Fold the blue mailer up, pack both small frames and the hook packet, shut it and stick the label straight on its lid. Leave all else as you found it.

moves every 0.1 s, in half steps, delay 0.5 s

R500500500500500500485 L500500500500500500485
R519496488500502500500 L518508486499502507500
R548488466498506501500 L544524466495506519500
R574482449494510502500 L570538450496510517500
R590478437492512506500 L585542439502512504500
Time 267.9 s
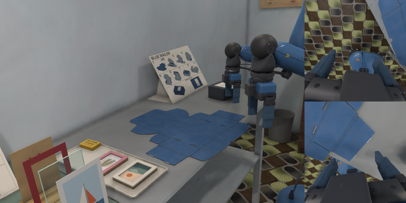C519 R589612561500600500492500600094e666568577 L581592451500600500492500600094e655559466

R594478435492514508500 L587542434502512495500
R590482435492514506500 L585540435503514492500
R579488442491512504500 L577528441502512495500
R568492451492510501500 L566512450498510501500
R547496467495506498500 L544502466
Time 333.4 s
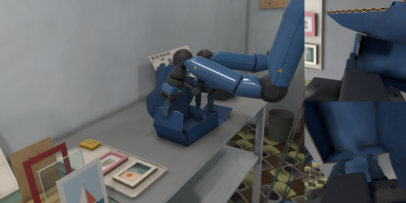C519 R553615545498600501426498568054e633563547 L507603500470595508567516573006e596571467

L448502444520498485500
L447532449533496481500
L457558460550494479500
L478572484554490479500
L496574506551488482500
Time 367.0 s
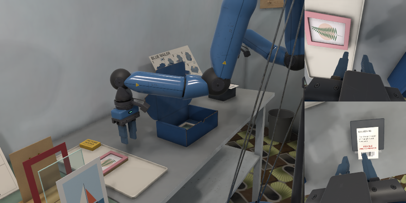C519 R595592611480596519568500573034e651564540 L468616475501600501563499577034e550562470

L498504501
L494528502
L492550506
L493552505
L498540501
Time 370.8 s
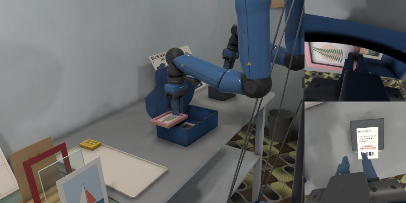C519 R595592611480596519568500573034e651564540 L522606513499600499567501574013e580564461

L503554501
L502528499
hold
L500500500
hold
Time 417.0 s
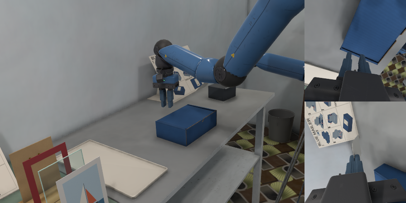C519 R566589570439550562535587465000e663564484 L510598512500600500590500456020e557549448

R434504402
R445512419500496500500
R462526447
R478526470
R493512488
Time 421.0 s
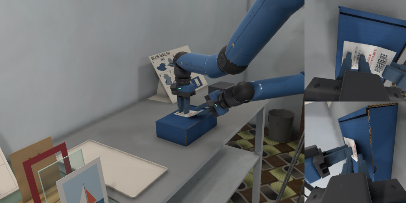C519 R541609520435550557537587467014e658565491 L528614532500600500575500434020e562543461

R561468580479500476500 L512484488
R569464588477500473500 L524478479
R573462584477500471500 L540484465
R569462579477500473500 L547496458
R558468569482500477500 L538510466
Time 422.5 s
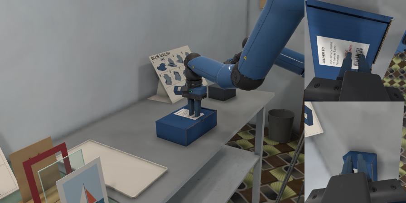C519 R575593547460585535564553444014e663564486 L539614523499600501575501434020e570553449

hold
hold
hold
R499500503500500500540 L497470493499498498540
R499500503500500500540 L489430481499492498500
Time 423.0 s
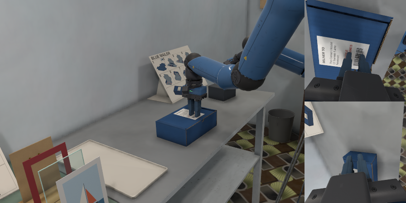C519 R575593548460585535564553444014e663564486 L539614523499600501575501434020e570553449

R500500500500500500540 L467424449503476501500
R501500497500500500540 L446444410506460504500
R501498497500500500540 L435462389509452505500
R501498497500500500532 L430470384509450505500
L430474389509450505500
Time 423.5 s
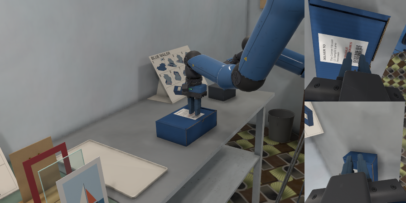C519 R575593548460585535564553444014e663565486 L538610522499600501576501435020e570553448

L432476394506452504500
L443480409506460504500
L456484428504468505500
R500500500 L475492456501480502500
hold
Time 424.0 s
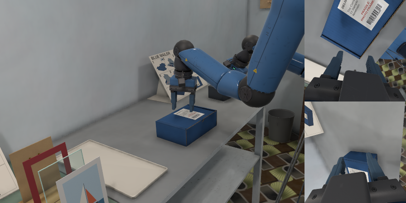C519 R575593548460585535564553444054e663565486 L522597496494600507595508470060e570560432

hold
hold
L498498501
hold
R501498497
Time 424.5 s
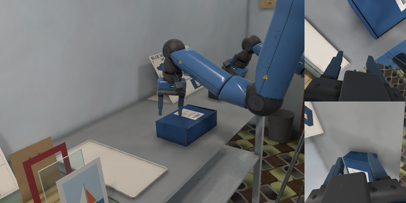C519 R575593548460585535564553444061e663564486 L511593478490599509599510498060e572562422

hold
hold
hold
hold
hold
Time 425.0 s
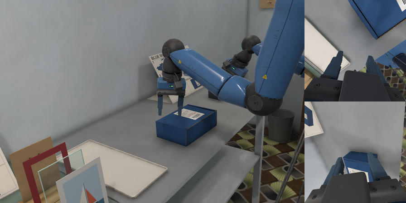C519 R575593548460585535564553444061e663564486 L510593478490599509599511498060e571562422

hold
L502500499
hold
hold
hold
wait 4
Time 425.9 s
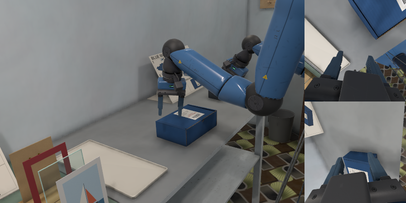C519 R575593548460585535564553444061e663564486 L510593478490599509599511498060e571562422

hold
hold
hold
hold
hold
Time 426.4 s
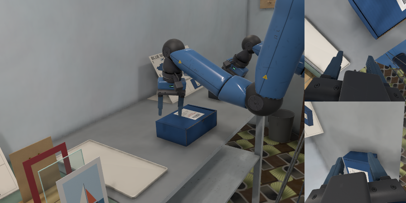C519 R575593548460585535564553444061e663564486 L510593478490599509599511498060e571562422

done
